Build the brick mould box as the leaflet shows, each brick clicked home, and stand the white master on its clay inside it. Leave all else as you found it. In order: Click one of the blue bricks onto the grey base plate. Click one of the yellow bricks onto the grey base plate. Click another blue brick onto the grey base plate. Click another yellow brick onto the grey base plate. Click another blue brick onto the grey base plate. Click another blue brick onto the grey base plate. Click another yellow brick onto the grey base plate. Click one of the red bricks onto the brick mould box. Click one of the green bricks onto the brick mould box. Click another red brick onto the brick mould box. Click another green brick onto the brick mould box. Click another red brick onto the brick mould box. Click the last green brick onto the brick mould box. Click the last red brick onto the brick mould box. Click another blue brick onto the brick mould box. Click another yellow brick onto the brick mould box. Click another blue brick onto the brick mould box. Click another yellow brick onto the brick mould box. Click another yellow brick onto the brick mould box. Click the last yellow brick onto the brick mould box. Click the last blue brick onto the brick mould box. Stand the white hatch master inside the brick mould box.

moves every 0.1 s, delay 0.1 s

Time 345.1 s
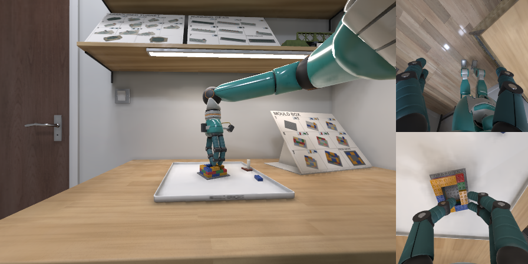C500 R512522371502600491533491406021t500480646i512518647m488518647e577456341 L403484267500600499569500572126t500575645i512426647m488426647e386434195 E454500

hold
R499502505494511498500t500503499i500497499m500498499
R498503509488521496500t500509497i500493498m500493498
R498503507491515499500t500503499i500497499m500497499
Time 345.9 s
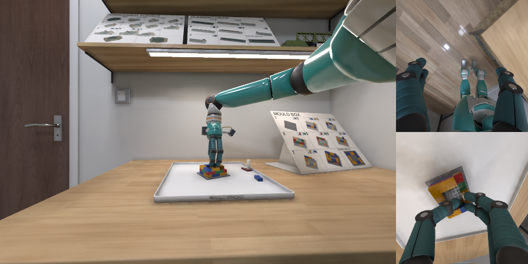C500 R512525373493597478515479403008t500487643i512512644m488511645e576459342 L403484267500600500570500572126t500575645i512426647m488426647e386434195 E454500

R500519500500499494500t500503500i500498501m500499500
R499518501501499485500t500506498i500496501m500497500
R498515501503500482500t500507497
R499500503503500490500
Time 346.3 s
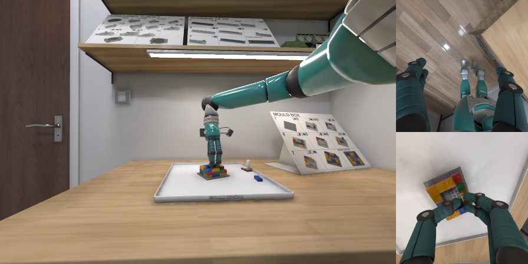C499 R511525373509597479512478403000t500492642i512509643m488510642e569463346 L403484267500600500570500572126t500575645i512426647m488426647e386434196 E454500

R500485504503500501500t500501500
R499481496509500508500t500491504i500507503m500505504
R497485485516499509500i500507503m500506503
R498494486512499506500t500492503
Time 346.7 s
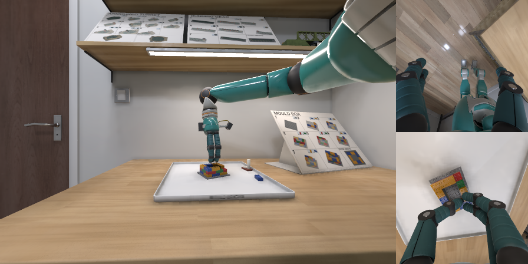C500 R511521369503600492514492401007t500488644i512512646m488512646e577459340 L404486265500600499569500572126t500575645i512426647m488426647e388436193 E454500

R499498495
hold
hold
R502500499500503500500t500496500i500505500m500504500
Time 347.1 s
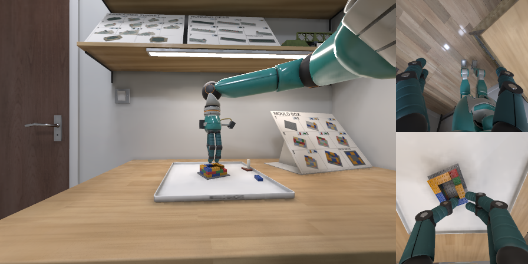C500 R510519369500600496514496401012t500485645i512514647m488514647e578455340 L403484267500600499569500572126t500575645i512426647m488426647e386434195 E454500

R505501499500507500500
R512503498499516500500i500504500
R519505497497525500500m500502500
R525505497497533500500
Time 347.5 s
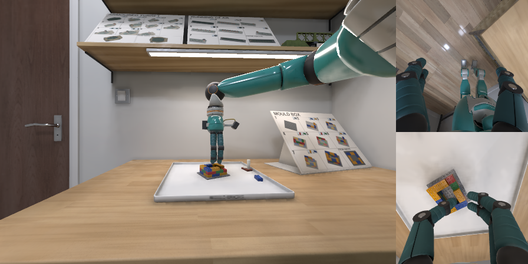C500 R515520368499600494490494401020t500481645i512518647m488518647e582453337 L403484267500600499569500572126t500575645i512426647m488426647e386434195 E454500

R527505496497537501500
R529506495497539501500
R529506495497539502500
R529506495497539502500e517483477
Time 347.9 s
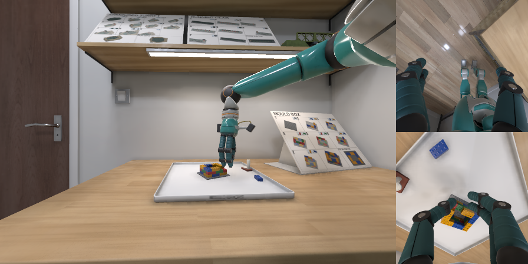C500 R527523366493599492438489422021t500481645i512519647m488518647e589444328 L403484267500600500569500572126t500575645i512426647m488426647e386434195 E454500

R529506496498539502500
R528506496498539503500
R528505495498538503500
R525505495499535503500
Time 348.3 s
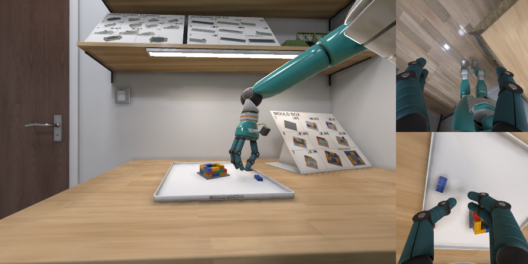C500 R539525365485599496406484470021t500481645i512519647m488518647e595436318 L403484267500600500569500572126t500575645i512426647m488426647e386434195 E454500

R522505496500530502500
R514503498500519501500
R507501498500509501500
R503500499500504500500
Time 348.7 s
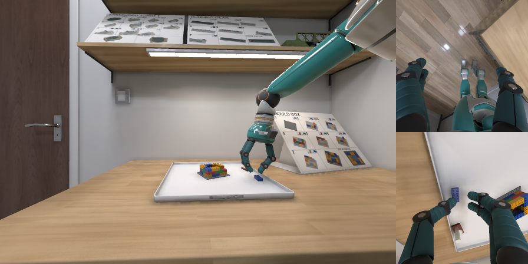C500 R546527364482598501402482501021t500481645i512519647m488518647e597432312 L403484267500600500569500572126t500575645i512426647m488426647e386434195 E454500

R501500500
hold
hold
R495501500
R491502500
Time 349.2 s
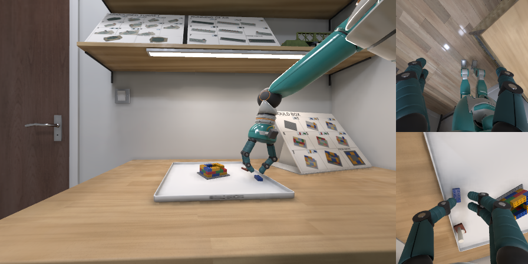C500 R546527364482598501402482502021t500481645i512519647m488518647e597432312 L403484267500600499569500572126t500575645i512426647m488426647e386434195 E454500

R492503500
R495504500
R498505500
R500505500
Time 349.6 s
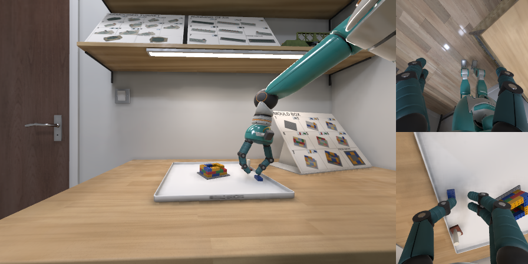C500 R543528363482598501402482502021t500481645i512519647m488518647e596433314 L403484267500600499569500572126t500575645i512426647m488426647e386434195 E454500

R500503500
hold
Rt500499501
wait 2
R497502500t500499501
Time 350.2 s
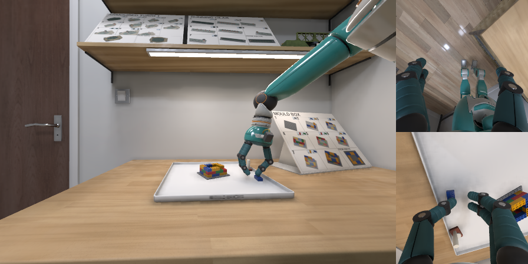C500 R543529364482598501402482502020t500481645i512519647m488518647e596433314 L403484267500600500569500572126t500575645i512426647m488426647e386434195 E454500

R493502500t500498501
R491502500
R492502500
R494499500
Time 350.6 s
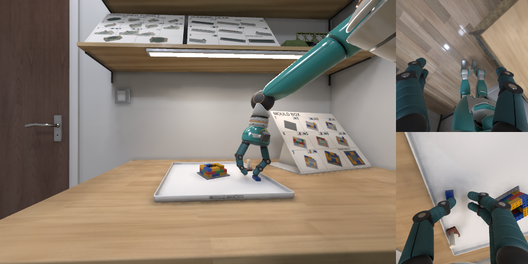C500 R540529364482598501402482502022t500480646i512519647m488518647e595434316 L403484267500600499569500572126t500575645i512426647m488426647e386434195 E454500

R497497500
R500497501500498500500
R503498501500496498500t500501499
R506500501500490495500
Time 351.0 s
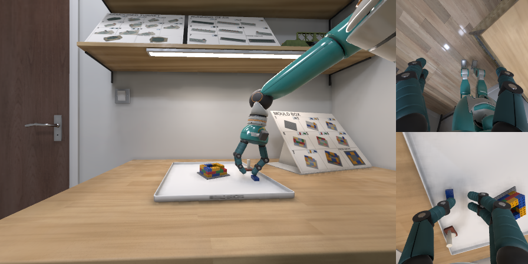C500 R540528364483599500401483499022t500479646i512519647m488518647e595434316 L403484267500600499569500572126t500575645i512426647m488426647e386434195 E454500

R509501502500485492500
R510501503501483491500
R509501502502483492500
R506501501501488494500
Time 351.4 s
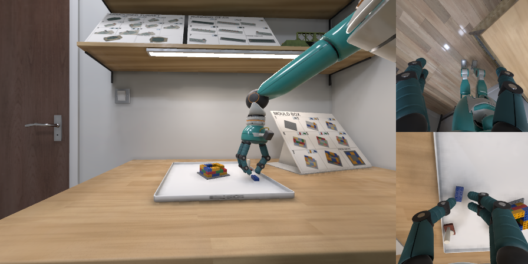C500 R544528365495600499403495476021t500480645i512519647m488518647e594435318 L403484267500600499569500572126t500575645i512426647m488426647e386434195 E454500

R504500501501494496500
hold
R501500500500499500500
hold
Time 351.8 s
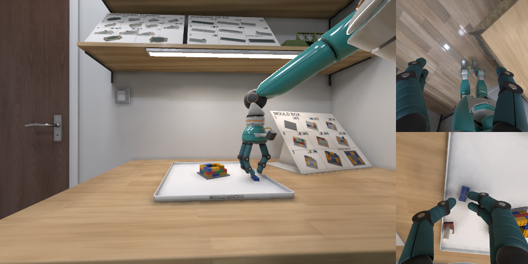C500 R545528365499600500405499470021t500480645i512519647m488518647e594435318 L403484267500600499569500572126t500575645i512426647m488426647e386434195 E454500

hold
Ri500511500
hold
hold
hold
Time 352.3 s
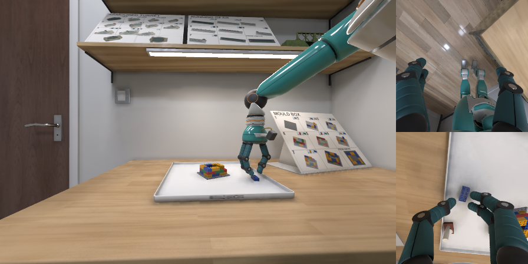C500 R545528365499600500405499470026t500480645i512527647m488518647e594435318 L403484267500600499569500572126t500575645i512426647m488426647e386434195 E454500

hold
hold
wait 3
R499502500
R498504499
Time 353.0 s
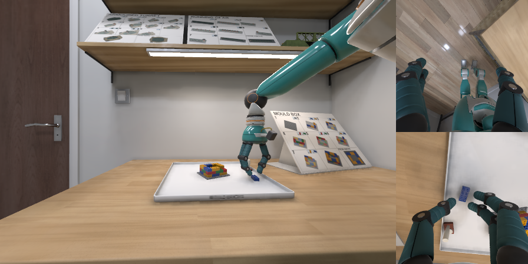C500 R545528365499600500405499470027t500480645i512529647m488518647e594435319 L403484267500600499569500572126t500575645i512426647m488426647e386434195 E454500

R499508499
R500510499
R500509500
R500507500
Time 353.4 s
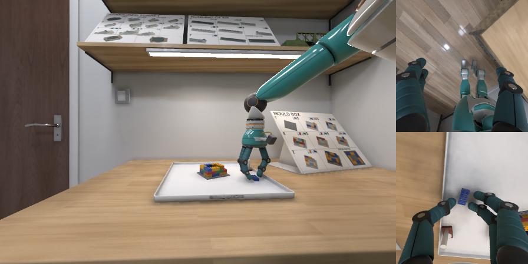C500 R545532365499600500405499470027t500480645i512529647m488518647e593436320 L403484267500600499569500572126t500575645i512426647m488426647e386434195 E454500

hold
hold
hold
R500502500t500504501i500495500m500495500
R500500500
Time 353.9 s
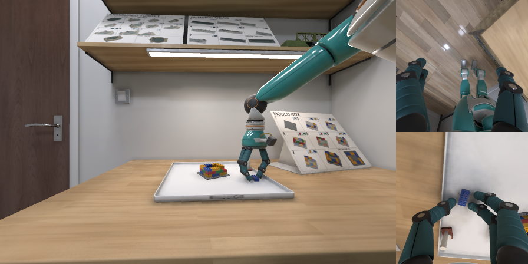C500 R545532365499600500405499470026t500481645i512529647m488518647e593436320 L403484267500600500569500572126t500575645i512426647m488426647e386434195 E454500

Ri500495500m500495500
R499500500t500505500i500495500m500495500
Rt500506500i500495500m500495500
Rt500504500i500495500m500498500
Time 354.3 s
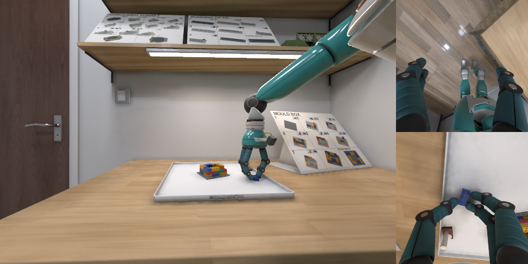C500 R545532365499600500405499470016t500485646i512523647m488513647e593436320 L403484267500600499569500572126t500575645i512426647m488426647e386434195 E454500

Rt500500499i500495500m500500499
Rt500505498i500498499m500496498
Rt500508497i500497499m500493498
Rt500509497m500493498
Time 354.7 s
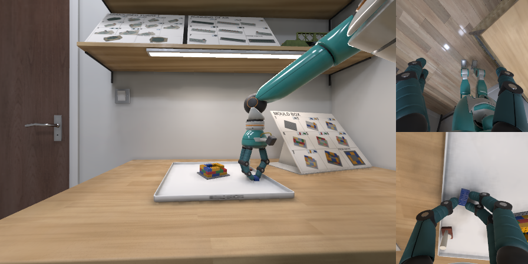C500 R545532365499600500405499470013t500487646i512521647m488513647e593436320 L403484267500600499569500572126t500575645i512426647m488426647e386434195 E454500

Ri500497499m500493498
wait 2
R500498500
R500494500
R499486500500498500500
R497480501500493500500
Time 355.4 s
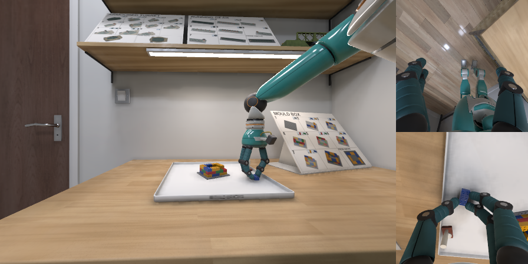C500 R545530365499600500405499469013t500487646i512521646m488513647e594435319 L403484267500600499569500572126t500575645i512426647m488426647e386434195 E454500

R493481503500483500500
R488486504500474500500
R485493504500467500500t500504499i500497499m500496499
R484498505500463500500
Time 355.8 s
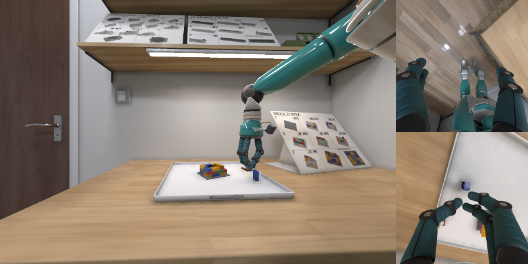C500 R541523366499600500418499443002t500493643i512518646m488507645e593437320 L403484267500600499569500572126t500575645i512426647m488426647e386434195 E454500

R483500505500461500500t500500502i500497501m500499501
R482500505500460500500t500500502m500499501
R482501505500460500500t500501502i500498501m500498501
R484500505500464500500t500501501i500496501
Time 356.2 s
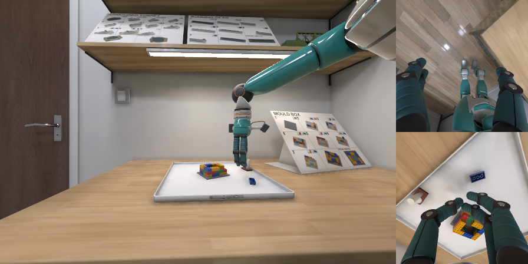C500 R533522368499600499464499407000t500494645i512516646m488506646e591442326 L403484267500600499569500572126t500575645i512426647m488426647e386434195 E454500

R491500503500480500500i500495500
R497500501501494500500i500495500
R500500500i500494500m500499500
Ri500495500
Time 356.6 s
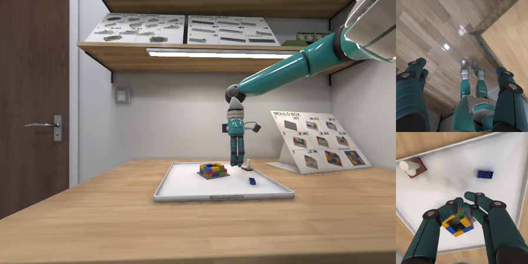C500 R530522369500600499489499401000t500494646i512511647m488505647e590444328 L403484267500600499569500572126t500575645i512426647m488426647e386434195 E454500

R500500500500500500500t500495500i500499500m500504500
Rt500487500i500509500m500513500
Rt500487500i500511500
Rm500510500
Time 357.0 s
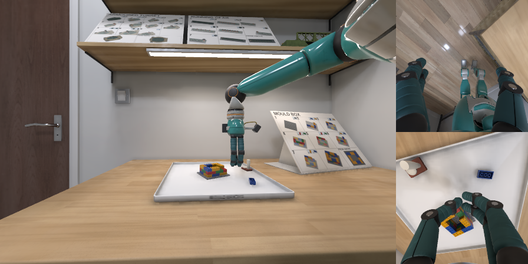C500 R530522369500600499489499401008t500487646i512512647m488511647e590444328 L403484267500600499569500572126t500575645i512426647m488426647e386434195 E454500

hold
hold
hold
R500494500
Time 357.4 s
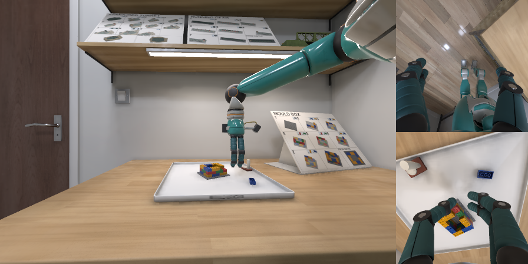C500 R530522369500600499489499401021t500481646i512519647m488518647e590444328 L403484267500600499569500572126t500575645i512426647m488426647e386434195 E454500

R500486500
R500478500
R500474500
R500478500
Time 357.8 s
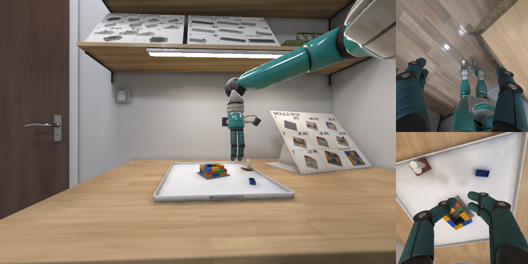C500 R530514369500600500489500401021t500481646i512519647m488518647e590442326 L403484267500600499569500572126t500575645i512426647m488426647e386434195 E454500

R500486500
R500493500
hold
hold
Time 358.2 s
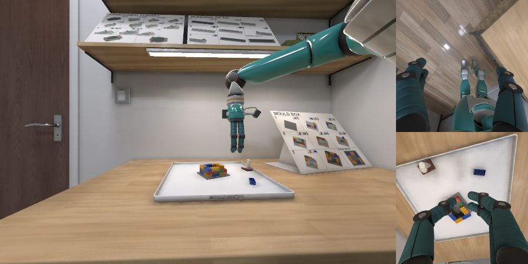C500 R530510369499600499489499401021t500481646i512519647m488518647e591441326 L403484267500600499569500572126t500575645i512426647m488426647e386434195 E454500

hold
R500501500500500499500t500493500i500506500m500507500
R501502499499500498500
R502504497498499495500
R502506495497498492500i500503500
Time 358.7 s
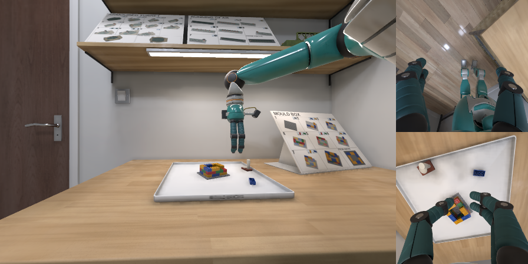C500 R531511368503600498490498401032t500475646i512524647m488524647e590442327 L403484267500600499569500572126t500575645i512426647m488426647e386434195 E454500

R503508494496498489500
R504510493496498487500
R504511492495498486500
R503511492495498486500
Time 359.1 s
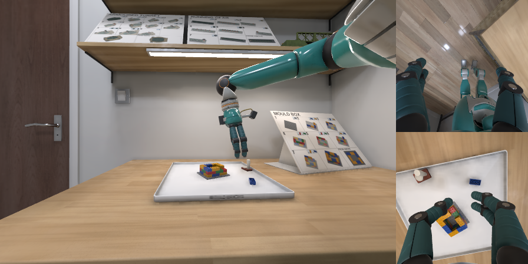C500 R533515365522597492492493401034t500474646i512525647m488525647e585449334 L403484267500600499569500572126t500575645i512426647m488426647e386434195 E454500

R503510492496498486500
R504510492496498485500
R504511492495498485500
R504511492495498486500
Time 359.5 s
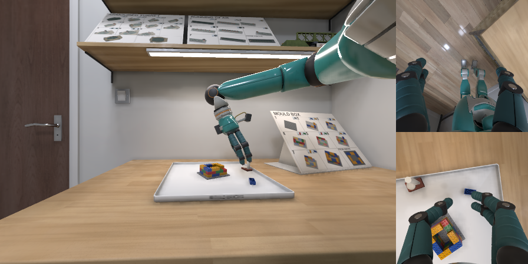C500 R535519361542590486493488401034t500474646i512525647m488525647e578457340 L403484267500600499569500572126t500575645i512426647m488426647e386434195 E454500

R504511492496498486500
R504512492496498486500e482509510 Le500500500
R504512491496498486500e479498508
R504510492496498486500e478493507
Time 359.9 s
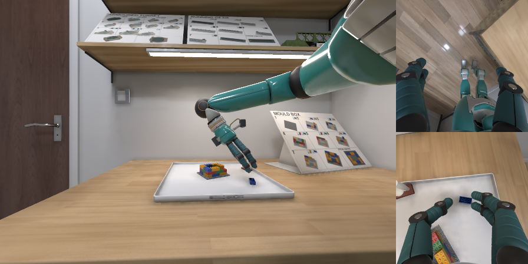C500 R537524358561578483493484402034t500474646i512525647m488525647e571461345 L403484267500600499569500572126t500575645i512426647m488426647e386434195 E454500

R504509493497498488500e479497507
R503508494497498490500e483498505
R503506496498499493500e489498503
R501503498e493500502
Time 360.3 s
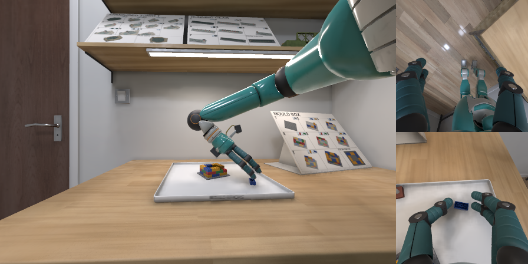C500 R538527355572567482493481402034t500474646i512525647m488525647e563460347 L403484267500600499570500572126t500575645i512426647m488426647e386434195 E454500

R500501499500500499500e497500501
hold
hold
hold
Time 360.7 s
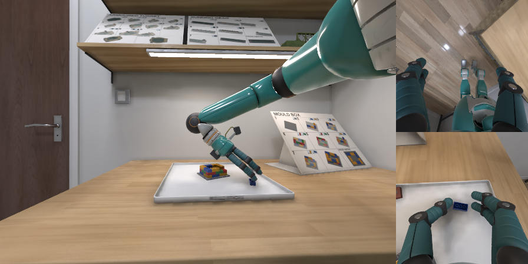C500 R538528355573566482493481402034t500474646i512525647m488525647e563460347 L403484267500600499569500572126t500575645i512426647m488426647e386434195 E454500

R500501500
R500502500500501500500
R500505500
R500507500
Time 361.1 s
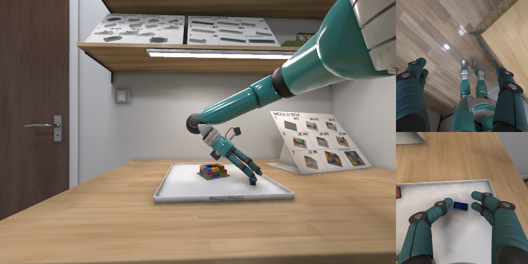C500 R538529355573566481492481402034t500474646i512525647m488525647e562461348 L403484267500600499570500572126t500575645i512426647m488426647e386434195 E454500

R500508500
R500507500
R500505500
hold
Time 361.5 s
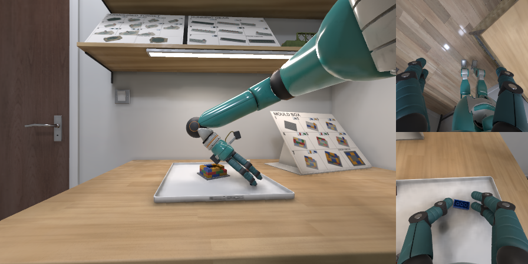C500 R538531355573566481492481402034t500474646i512525647m488525647e562462348 L403484267500600499570500572126t500575645i512426647m488426647e387434195 E454500

R500502500
hold
Rt500499500
hold
Rt500504500i500495500m500495500
Ri500494500
Rt500505500m500495500
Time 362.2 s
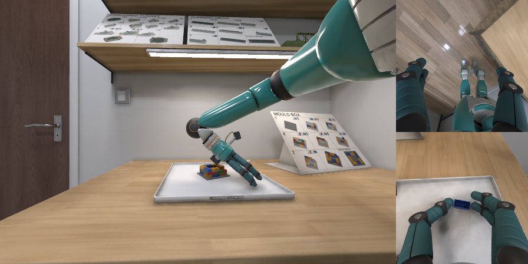C500 R538532355573566481492481402029t500477645i512522647m488523647e562462348 L403484267500600499569500572126t500575645i512426647m488426647e386434195 E454500

Rt500500501i500494500m500499500
R500501499t500499500i500494500
Ri500494500
Ri500494500
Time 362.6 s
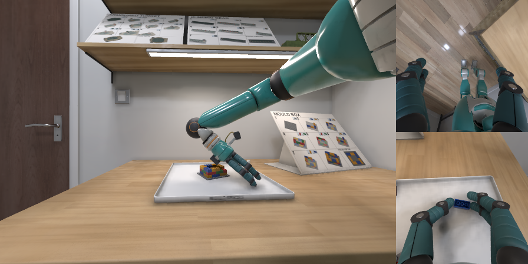C500 R538531355573566481492481402026t500476646i512516647m488522647e562462348 L403484267500600499569500572126t500575645i512426647m488426647e387434195 E454500

Ri500494500
Ri500494499
Ri500494499
Ri500494499
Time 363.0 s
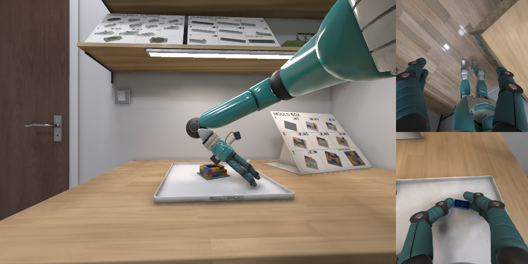C500 R538532355573566481492481402022t500476645i512509647m488522647e562462348 L403484267500600500569500572126t500575645i512426647m488426647e386434195 E454500

Ri500495500
Rt500503500i500500499m500496499
Rt500506498i500499498m500494498
Rt500507498i500499498m500494498
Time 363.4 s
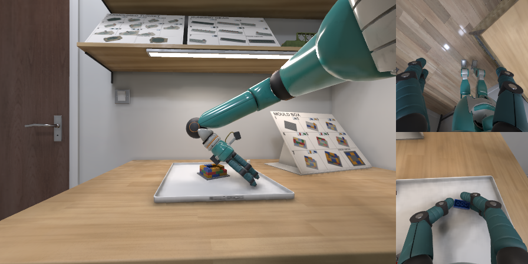C500 R538532355573566481492481402019t500477645i512505645m488522647e562462348 L403484267500600499569500572126t500575645i512426647m488426647e386434195 E454500

Ri500498499m500493498
hold
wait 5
R500499500
R500497500
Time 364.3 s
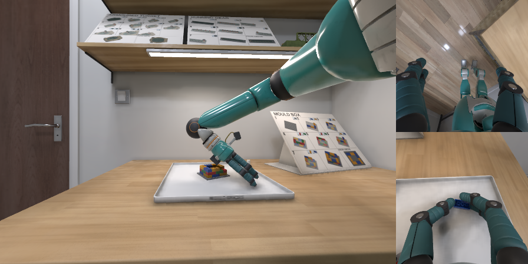C500 R538532355573566481492481402017t500478645i512504644m488522647e562462348 L403484267500600499569500572126t500575645i512426647m488426647e386434195 E454500

R500494500t500504499m500494498
R500493500t500502500i500502501m500495499
R500492500
R500492500
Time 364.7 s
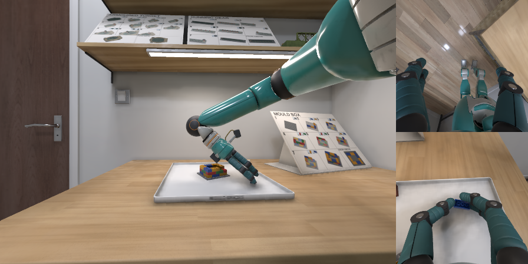C500 R538529355573566481492481402018t500478645i512504645m488522647e562461348 L403484267500600499569500572126t500575645i512426647m488426647e386434195 E454500

Rm500496499
hold
hold
Ri500495498
hold
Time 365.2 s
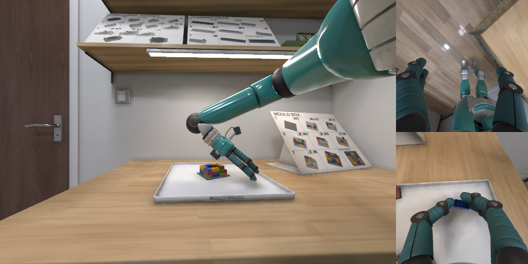C500 R538528355573566481492481402019t500477645i512505645m488522647e563460347 L403484267500600499569500572126t500575645i512426647m488426647e386434195 E454500

Ri500495498
Ri500495497
Ri500495497
Ri500495497
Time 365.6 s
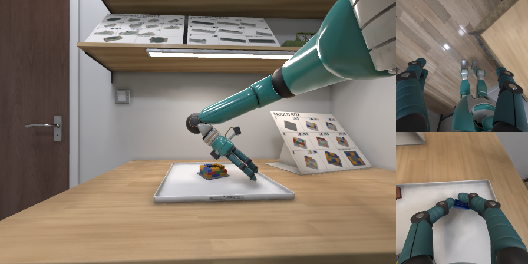C500 R538528355573566481492481402016t500477645i512499642m488522647e563460347 L403484267500600499569500572126t500575645i512426647m488426647e386434195 E454500

Ri500495497
Ri500495497
hold
hold
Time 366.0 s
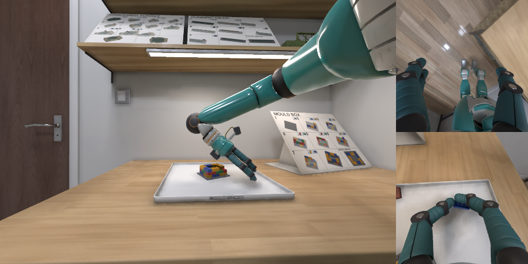C500 R538528355573566481492481402013t500477645i512493639m488522647e563460347 L403484267500600499569500572126t500575645i512426647m488426647e386434195 E454500

R500499500
R500499500501500501500
R500498500501500503500
R500497500501500506500
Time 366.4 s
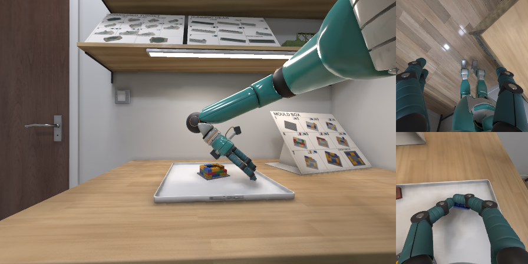C500 R538527355571567482492481402013t500477646i512492638m488522647e564460347 L403484267500600499569500572126t500575645i512426647m488426647e386434195 E454500

R500497499502500510500
R501497499504500513500
R501498499504500515500
R501499499504500516500
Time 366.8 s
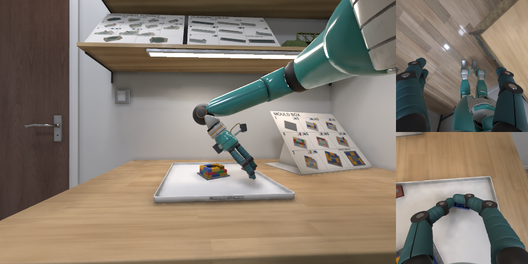C500 R538526355558580485496485401013t500477646i512492638m488522647e573456343 L403484267500600500569500572126t500575645i512426647m488426647e387434195 E454500

R501499499503501516500
R501499499503501515500
R501499499504500515500
R501499499504500516500
